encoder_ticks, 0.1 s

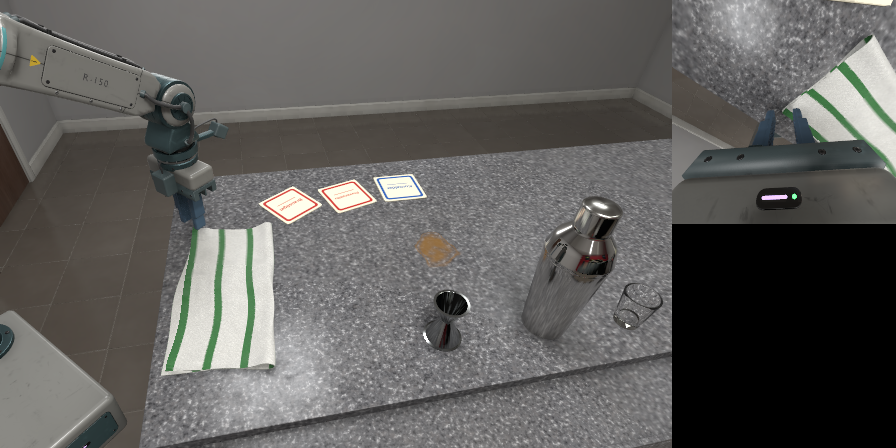R joints -81 21 9 102 -4 57 3, 71 487 30, 0 1 -100, 100 -2 0, 25. Torso joints 570. Camera 618 110 518, -41 66 -63, 83 55 3
1123,2288,2153,3208,2002,2695,2087,25,570

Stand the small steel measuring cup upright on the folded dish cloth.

1126,2279,2155,3196,2004,2715,2085,25,570
